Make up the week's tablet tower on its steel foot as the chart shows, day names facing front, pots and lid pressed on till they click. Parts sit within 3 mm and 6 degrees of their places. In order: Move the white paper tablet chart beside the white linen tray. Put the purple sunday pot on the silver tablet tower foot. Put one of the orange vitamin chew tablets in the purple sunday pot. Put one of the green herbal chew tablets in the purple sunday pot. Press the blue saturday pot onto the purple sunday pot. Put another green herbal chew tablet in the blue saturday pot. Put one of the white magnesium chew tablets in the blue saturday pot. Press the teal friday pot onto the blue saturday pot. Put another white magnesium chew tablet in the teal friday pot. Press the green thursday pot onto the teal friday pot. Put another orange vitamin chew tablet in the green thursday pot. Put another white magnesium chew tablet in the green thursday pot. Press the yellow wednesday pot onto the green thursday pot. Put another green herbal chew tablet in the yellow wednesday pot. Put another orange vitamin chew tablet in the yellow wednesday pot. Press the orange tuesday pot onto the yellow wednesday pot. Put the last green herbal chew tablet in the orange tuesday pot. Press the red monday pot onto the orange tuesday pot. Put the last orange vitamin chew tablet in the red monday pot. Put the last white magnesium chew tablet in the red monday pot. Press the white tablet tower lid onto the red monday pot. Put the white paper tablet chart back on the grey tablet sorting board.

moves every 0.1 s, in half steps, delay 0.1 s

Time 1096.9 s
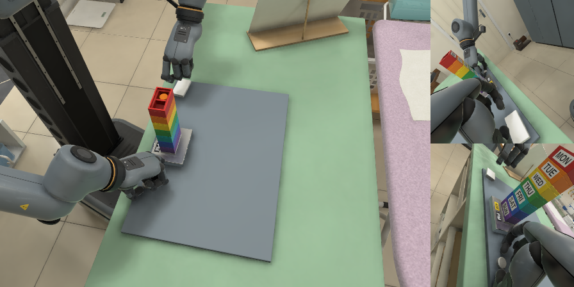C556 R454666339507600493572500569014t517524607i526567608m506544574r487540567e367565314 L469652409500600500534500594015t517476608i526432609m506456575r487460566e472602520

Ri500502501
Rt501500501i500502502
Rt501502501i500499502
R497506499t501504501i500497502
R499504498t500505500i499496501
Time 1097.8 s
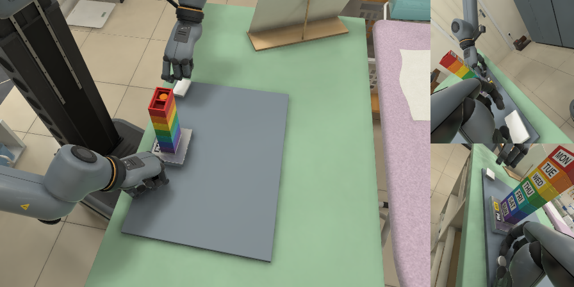C556 R454666339507600493572500569006t517530607i525561608m506544574r487540567e367565314 L469652409500600500534500594015t517476608i526432609m506456575r487460566e472602520

Rt500499500i500499500
Rt501500499i500498499m500500497r500500497
hold
R497504499t501503499i500497499m500500497r500500497
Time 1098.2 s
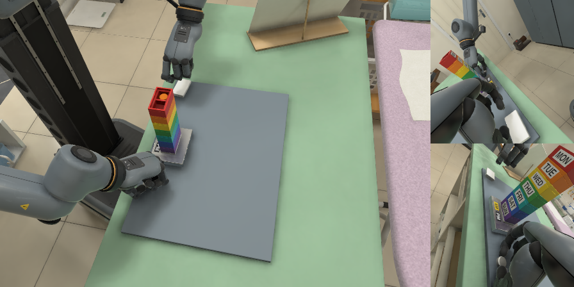C556 R454666339507600493572500569006t517530607i525560608m506544573r487540565e367565314 L469652409500600500534500594015t517476608i526432609m506456575r487460566e472602520

R497498499501500502500i500498500m500500497r500500497
R497490499502500503500m500500497r500500497
R502478499502500503500t500502500i500498500m500500497r500501498
R504468500502500503500
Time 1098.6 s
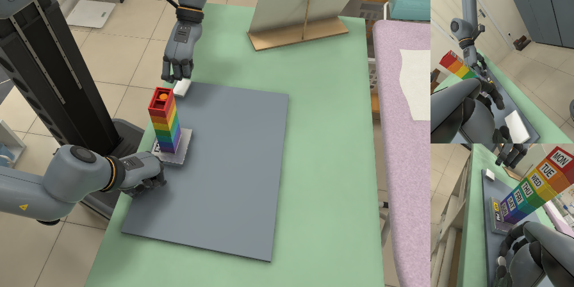C556 R454665339505600494572500569005t518530607i525560608m506544569r487540561e367564314 L469652409500600500534500594015t517476608i526432609m506456575r487460566e472602520

R509450499502502503500
R516428500502504503500i500497499m500500501
R524410502502506503500t500503499
R533402504502508503500
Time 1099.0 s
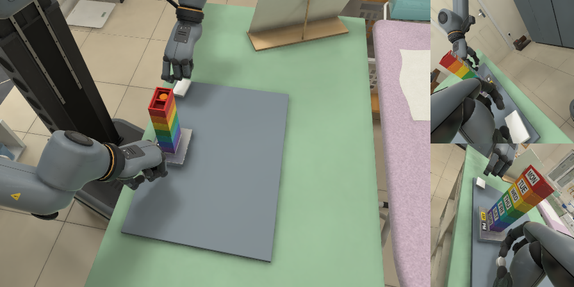C556 R457652339503600495574501568005t517530608i525559609m506544568r487541561e367557314 L469652409500600500534500594015t517476608i526432609m506456575r487460566e472602520

R539400507502508503500
R542402512502508503500
R542402520502508503500
R537404532502508503500
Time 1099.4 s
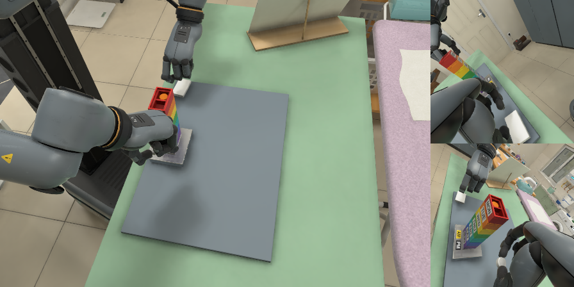C556 R465631340500600496578502563005t516530607i525559609m506544569r487541561e369546315 L469652409500600500534500594015t517476608i526432609m506456575r487460566e472602520

R524414549501508502500
R510430561500506500500
R494464564500506500500e504464511
R484498560
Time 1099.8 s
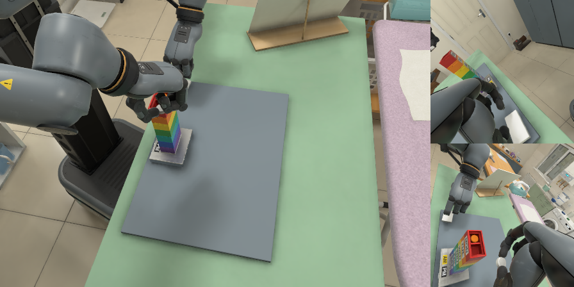C556 R469614351499600496581503558005t516530607i525559609m506544569r487541561e371537317 L469652409500600500534500594015t517476608i526432609m506456575r487460566e472602520

R484524540502502499500
R490534518502502499500
R496524505
hold
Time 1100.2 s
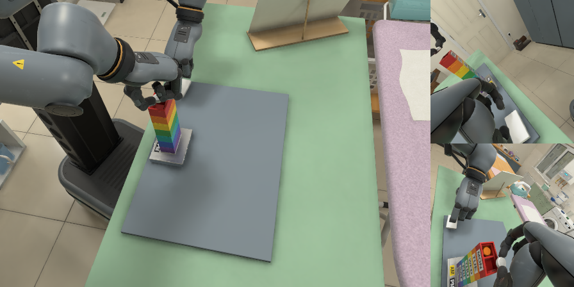C556 R466619358499600496582503557005t516530607i525559609m506544569r487541561e372535318 L469652409500600500534500594015t517476608i526432609m506456575r487460566e472602520

hold
hold
Lt500500501i500499502m500500501
Lt499506508i501491510m500499512
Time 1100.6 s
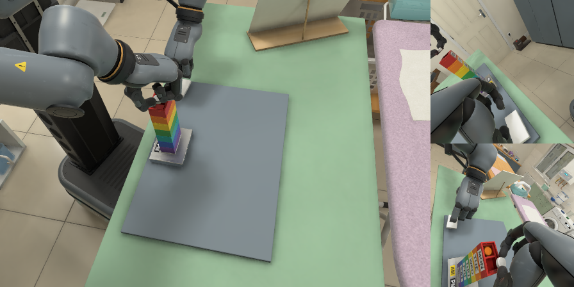C556 R466619359499600496582503557005t516530607i525559609m506544569r487541561e373535318 L469652409500600500534500594015t517476608i526432610m506456575r487460566e472602520

Lt499519514i502477515m500486533
Lt500528513i503470511m500456546
Lt500529506i502476504m500443535
Lm500458514
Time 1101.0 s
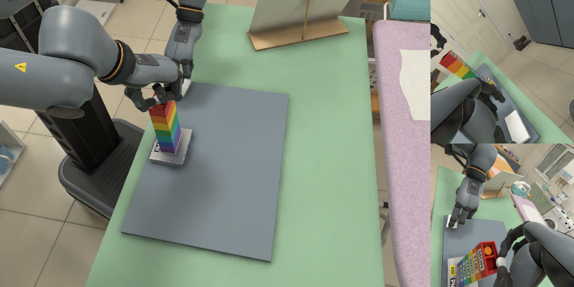C556 R466619358499600496582503557005t516530607i525559609m506544569r487541561e373535318 L469652409500600500534500594067t517499623i528403625m506429619r487460566e472602520

Li501495499m500476501
Lt500503499i500497499m500490499
hold
Lt500494502i500504501m500501500
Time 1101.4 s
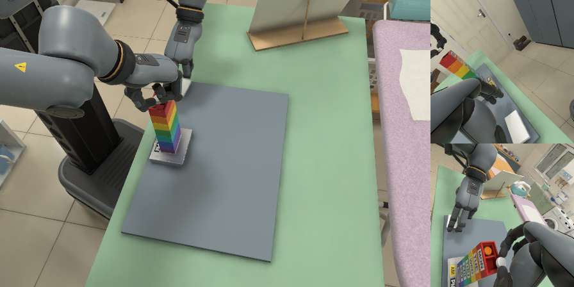C556 R466619358499600496582503557005t516530607i525559609m506544569r487541561e373535318 L469652409500600500534500594096t516512622i529394624m506394625r487460566e472602520

R499504505 L498506501t500489502i499511501m500508500
R496508509 L496512505501502502500i499511501m500512500
R496510509 L496522505t500495500i500504500m500511500
R499512505 L499532503t500498500i500504500m500505500
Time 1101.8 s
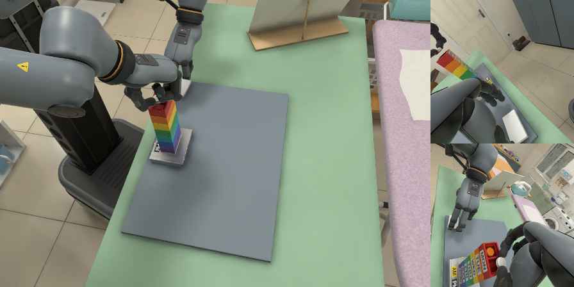C556 R466620360499600497582503557005t516530607i525559609m506544569r487541561e373535318 L469654409500600500534500594081t517502624i528405625m506404625r487460566e472602520

R499512503 L498536501t500497500m500503500
R500508500 L500532500t500498500i500501500
L500524500t501487501i500505501m500507500r500500498
L500516500t500499500i500501500m500501500r500500501
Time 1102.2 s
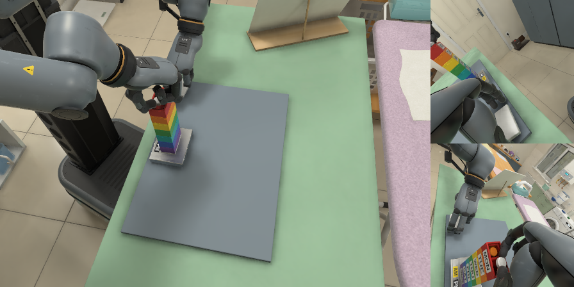C556 R466622360499600496582503557005t516530607i525559609m506544569r487541561e374536318 L469661410499600500534500594075t517499624i528407625m506408625r487460566e470604519

R500500500 L500508500t500492500i500505500m500504500r500500499
L500504500t500505499i500498499m500497500r500500501
Lt500504499m500496500
Lm500495500
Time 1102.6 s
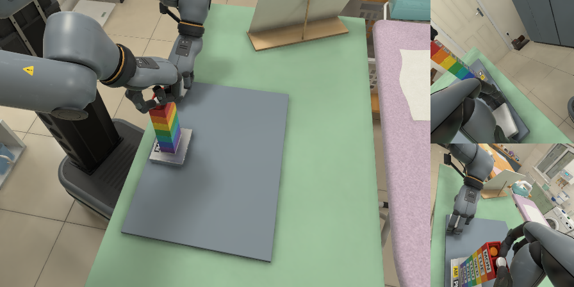C556 R466622360499600496582503557005t516530607i525559609m506544569r487541561e374536318 L469662409500600500534500594067t517495624i527410625m506412624r487460566e470605519

hold
Lm500495501
R499500498
Lm500496501
hold
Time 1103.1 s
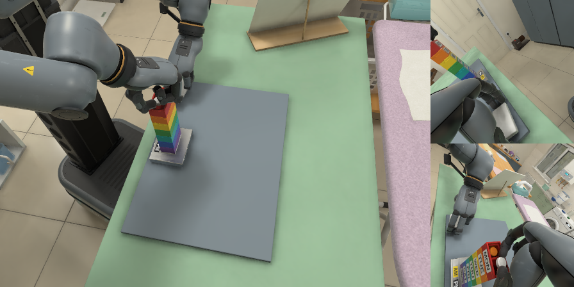C556 R466623360499600496582503557005t516530607i525559609m506544569r487541561e374536318 L469662409500600500534500594073t517498623i528408624m506409624r487460567e469605519

hold
Rt501502500i500499500 L498502501500500500500t500495500i499505500m500503500
Rt500501500 Lt500494500i499506500m500505500
Rt500499500i500501500 L500500500t500494500i499506500
Rt500493500i501508500m500500503r500499503 L500500500t500495500i499506500m500505500
